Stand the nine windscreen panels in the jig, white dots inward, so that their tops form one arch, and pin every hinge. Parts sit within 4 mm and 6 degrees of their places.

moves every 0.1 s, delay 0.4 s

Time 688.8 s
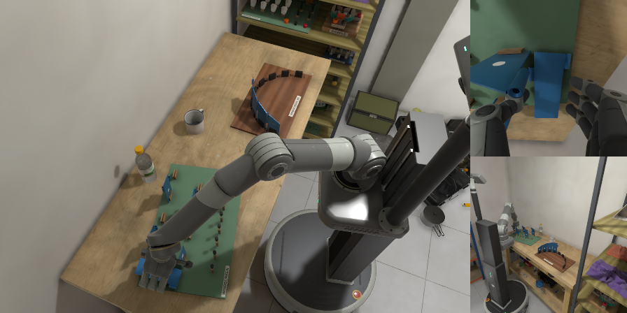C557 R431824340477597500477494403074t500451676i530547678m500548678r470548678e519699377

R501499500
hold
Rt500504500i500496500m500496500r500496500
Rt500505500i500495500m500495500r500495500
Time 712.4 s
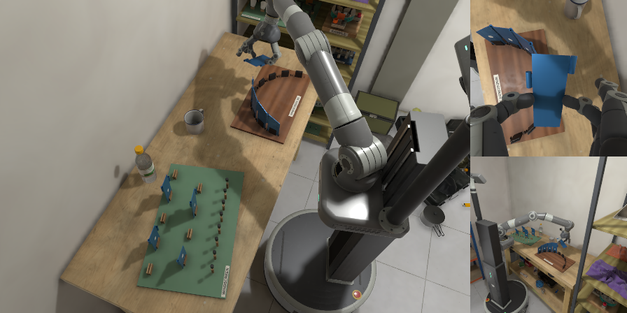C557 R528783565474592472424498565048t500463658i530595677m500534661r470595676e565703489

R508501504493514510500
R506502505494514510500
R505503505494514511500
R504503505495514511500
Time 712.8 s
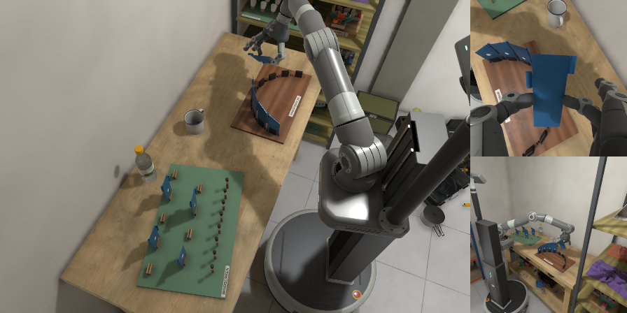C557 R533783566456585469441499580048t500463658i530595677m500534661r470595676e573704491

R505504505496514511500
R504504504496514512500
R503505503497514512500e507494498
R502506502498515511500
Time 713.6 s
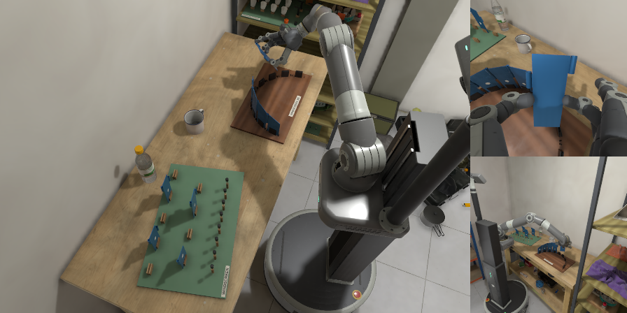C557 R536785571421559485481499598048t500463658i530595677m500534661r470595676e583700492

R499508500500515510500
R499508500501516510500
R499509500502516510500
R497509499503516509500
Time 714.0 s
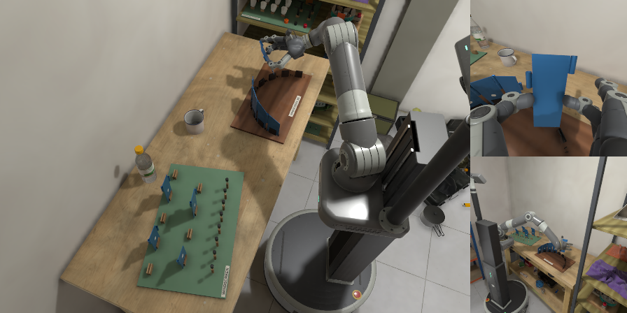C557 R536788572411545504504499600048t500463658i530595677m500534661r470595676e585697491

R496509499503516509500
R496509499503516509500
R496510499504516508500
R496510498504516508500
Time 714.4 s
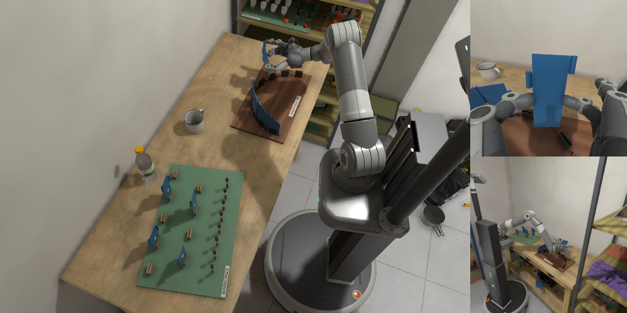C557 R535792573409531527528500596048t500463658i530595677m500534661r470595676e587696491

R496510498504515507500
R496509499504513506500
R496507499504511505500
R498506499502508503500
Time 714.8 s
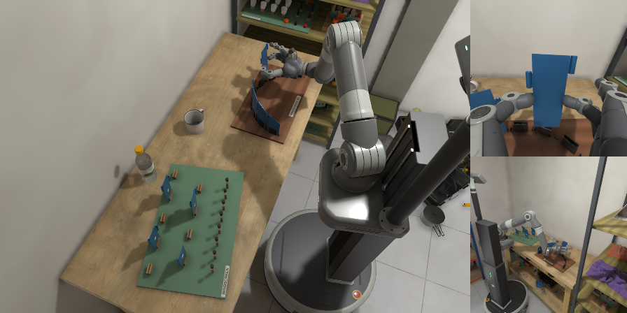C557 R534796573415517550551499586048t500463658i530595677m500534661r470595676e586698492

R498503499501505502500
R499503499
R499504500
R500503501
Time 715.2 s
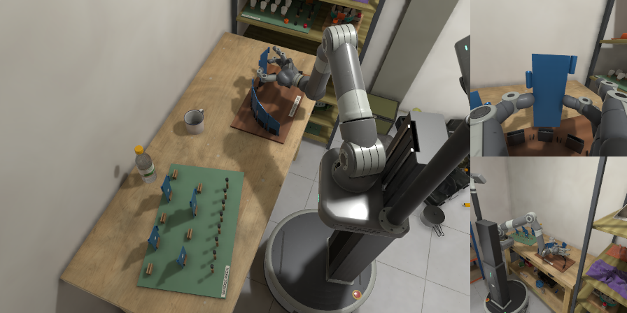C557 R532799573425507566566500575048t500463658i530595677m500534661r470595676e584702493

R500502500
hold
hold
hold
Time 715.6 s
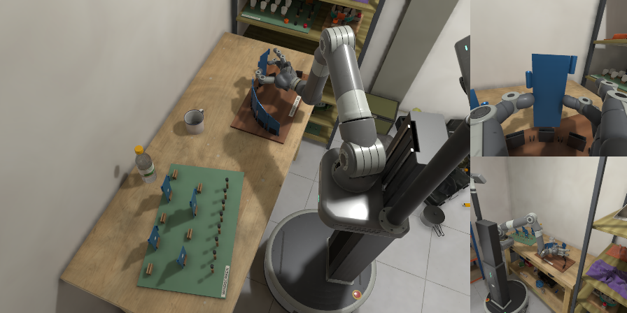C557 R532801573427506568568500573048t500463658i530595677m500534661r470595676e583703494

R500502499501501500500
R500504499501502500500
R500505499
R500505499
R500505500
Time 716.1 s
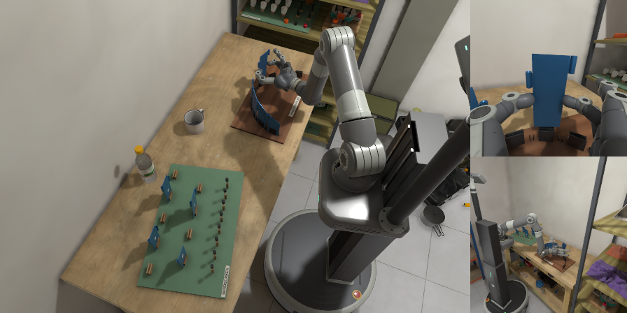C557 R532801573427506568568500573048t500463658i530595677m500534661r470595676e583704494

R500505500
R500506500
R500506500
R500504500
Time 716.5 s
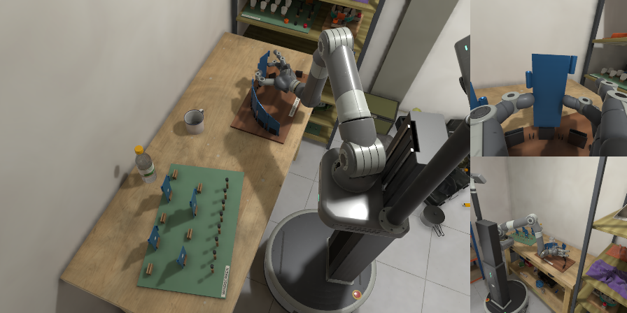C557 R532804573428505569570500572048t500463658i530595677m500534661r470595676e583706495

hold
hold
Rt500507498m500487495
R500501500
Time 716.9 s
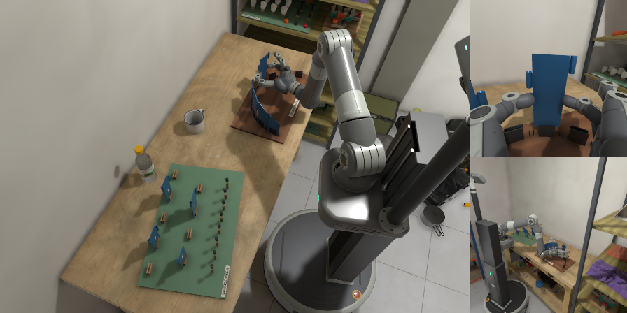C557 R532806573428505569570500572048t500463658i530595677m500534661r470595676e583708496

R500505500
R500510500
R500511500
R500510500
R500508499
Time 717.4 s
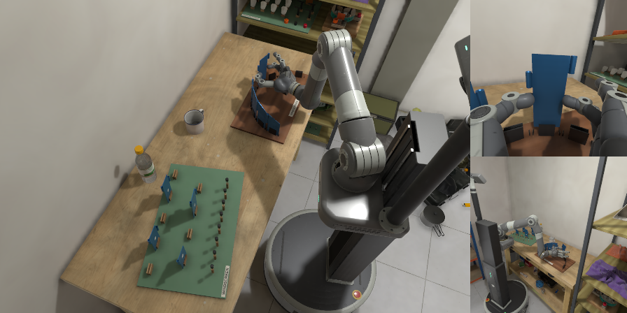C557 R532807573428505569570500572048t500463659i530595677m500534661r470595676e583709496

R500505500
R500503500
hold
hold
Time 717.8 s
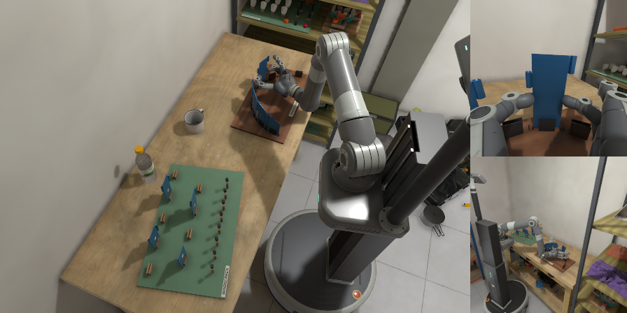C557 R532812573428505569570500572048t500463659i530595677m500534661r470595676e582713498

Rt500504499m500494498
R500501500t500499500m500499500
Rt500499501m500502503
R500501499t500497505m500503505
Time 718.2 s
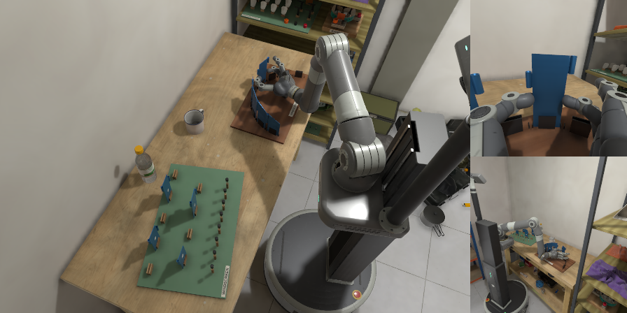C557 R532813573428505569570500572048t500463659i530595677m500534661r470595676e582714498

R501499499t500496506i500502499m500505507r500502499
R503498497t500495510i500515491m500507509r500514492
R506498495i500521487r500520489
R509497492i500520487r500518490
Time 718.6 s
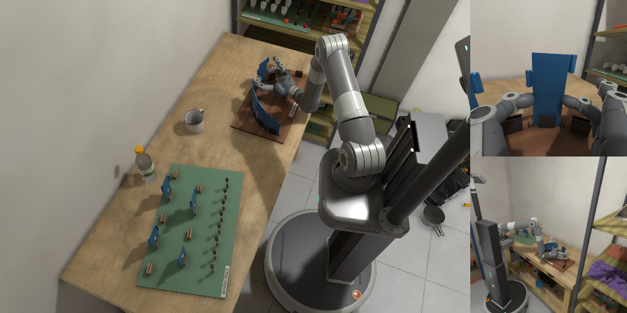C557 R532813573428505569570500572051t500462660i530595677m500536664r470595676e582714498

R515491490i500515490r500513491
R522486489i500510492r500511491
R527480491t500500499i500507494r500509493
R527478494t500499499i500503497
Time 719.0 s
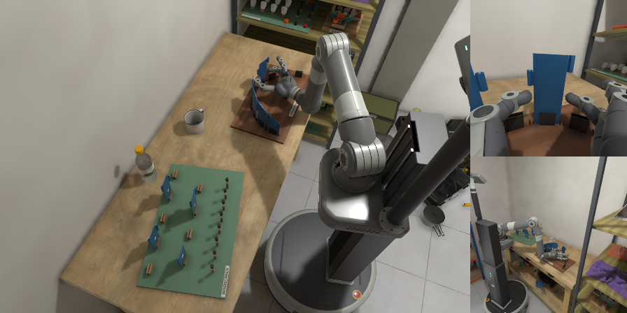C557 R535812570428505570570500572063t500456670i530613666m500543672r470613667e583713498

R516485497t500499500i500503497r500503498
Ri500503497
Ri500503497
Ri500503497
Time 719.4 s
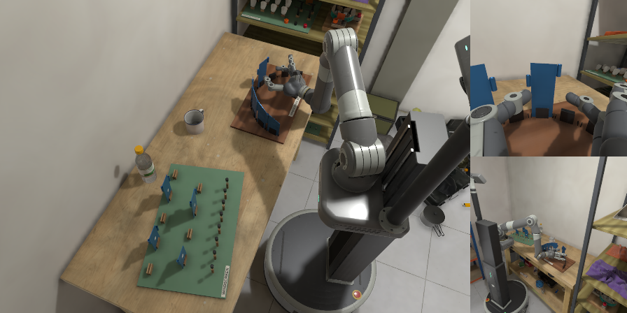C557 R545804566429506570570500572064t500456670i530619662m500543673r470624657e589704495

Ri500508492m500501500
Rt500493504i500504497m500507504r500496503
Rt500478508i500495504m500519507r500487510
Rt500466508i500481512m500531507r500475516
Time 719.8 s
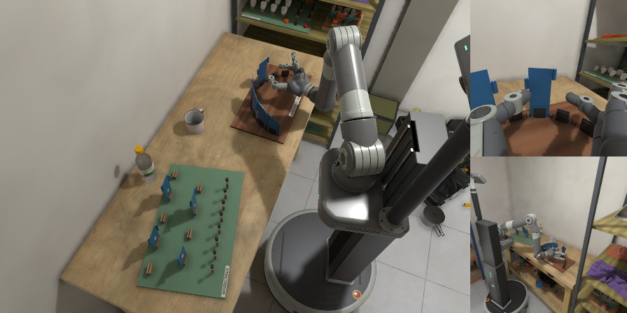C557 R547803566428505569570500572065t500455671i530618663m500543673r470624658e589703495

Rt500460502i500472516m500539502r500478513
Rt500470498i500477512
Ri500487506m500518498
Rt500491497
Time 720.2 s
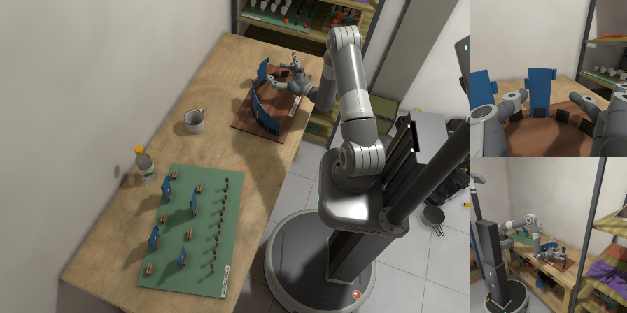C557 R547803566428505569570500572100t500437678i530614666m500560679r470608670e589704495

Rt500497499
R500499500t500503500i500495501m500496500r500497498
R500497499499500499500t500512500i500487500m500487499r500489497
R500494499498500497500t500512500m500488499
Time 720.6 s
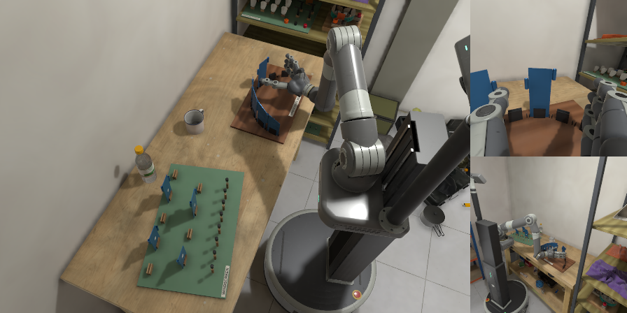C557 R547803566428505569570500572152t500409676i530592678m500591678r470589680e589704495

R499489499496499496500t500511499i500490499m500490499
R498483499494499494500t500508500i500490500m500489500r500492499
R499479499492499491500t500507500i500488500m500488500r500488500
R498475498490499490500t500506500i500488500m500488500r500488500
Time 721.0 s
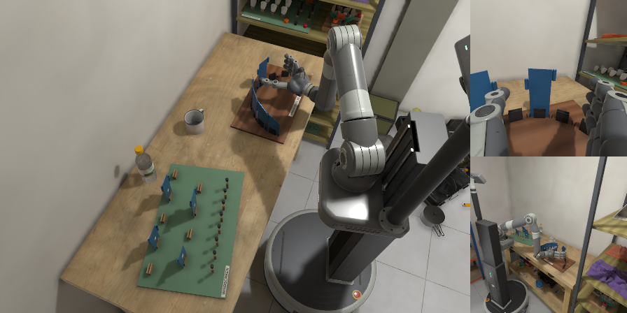C557 R547802566428508569570499572139t500417676i530580679m500580678r470579679e589701494

R497475499489500489500t500506500i500489500m500488500r500488500
R497477500490501488500t500507500i500489500m500488500r500488500
R496479501490502488500t500508500i500488500m500488500r500488500
R496481502489502489500t500509499i500488500m500488500r500488500
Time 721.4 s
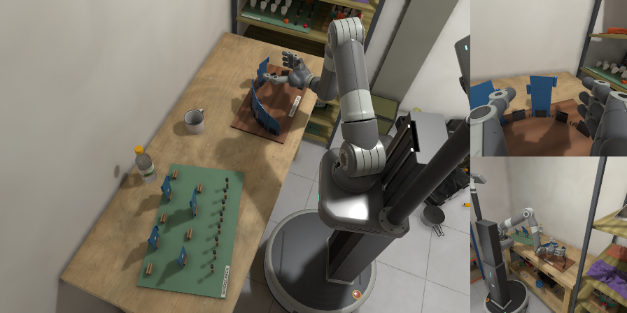C557 R546793565429524566568500573118t500426676i530567678m500567678r470568678e585685483

R495483502489502489500t500510499i500488500m500488500r500488500
R495485502489503488500t500510500i500488500m500488500r500488500
R494486503489503489500t500510500i500488500m500488500r500488500
R494488504490504489500t500511500i500488500m500488500r500488500
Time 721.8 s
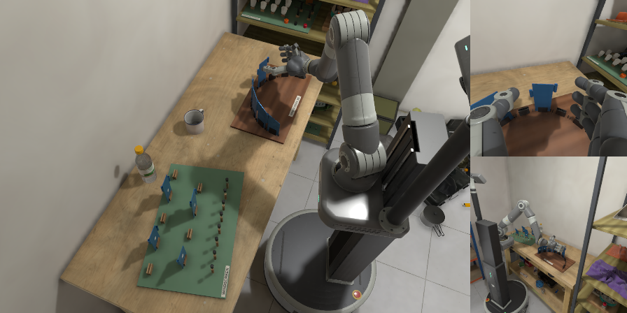C557 R544784566436546562570500572097t500433676i530554678m500553678r470554678e581671468

R495491505491504490500t500511500i500488500m500488500r500488500
R494492505491504492500t500512500i500488500m500488500r500488500
R494493505491505492500t500512500i500488500m500488500r500488500e478502492
R493494506491505491500t500512500i500488500m500489500r500488500e468506493
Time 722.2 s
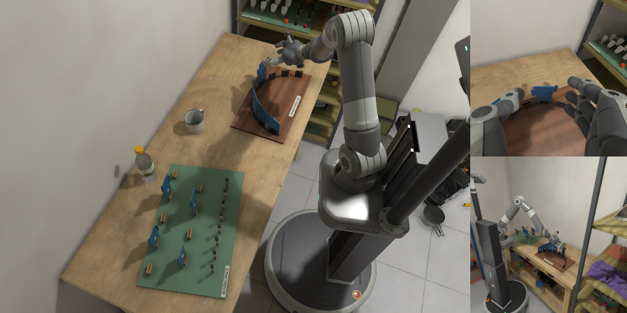C557 R542779567448565556573499569072t500444676i530540678m500539678r470541678e580664458

R491495505490505491500t500512500i500494500m500495500r500495500
R492496506489507491500t500512500i500495500m500496500r500495500
R494497506489508492500t500512500
R493498505490509492500t500512500
